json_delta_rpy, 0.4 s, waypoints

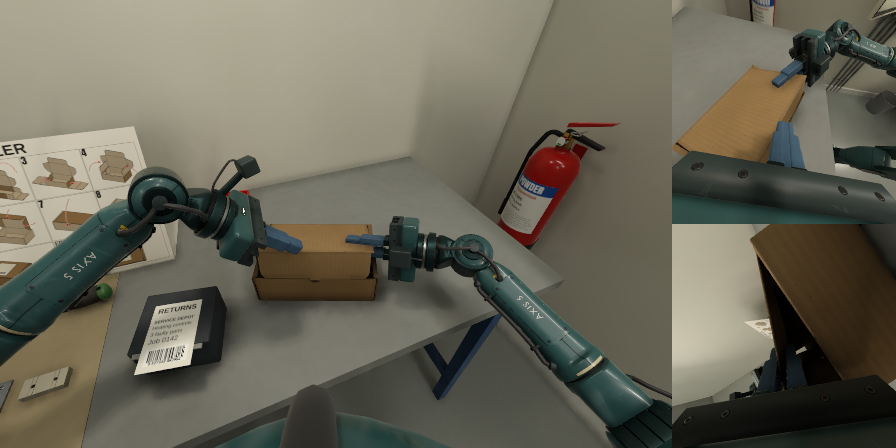R 501 -65 964, 35 92 -15, -36 -1 -93, 8. L 456 42 1012, 18 -73 -66, -97 -23 0, 0. Base. Head -4 41. Camera 113 -6 1354, 75 -5 -66, -7 -100 0

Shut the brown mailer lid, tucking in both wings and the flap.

{"right": {"position": {"x": -0.3, "y": 0.0, "z": -0.3}, "rotation": {"roll": 0.0, "pitch": -0.4, "yaw": 0.1}, "grip": 0.00}, "left": {"position": {"x": 41.6, "y": -11.0, "z": -20.0}, "rotation": {"roll": 6.2, "pitch": 1.9, "yaw": -6.6}}, "base": {"forward": 0.2, "left": -0.2, "turn_left": 0.0}}
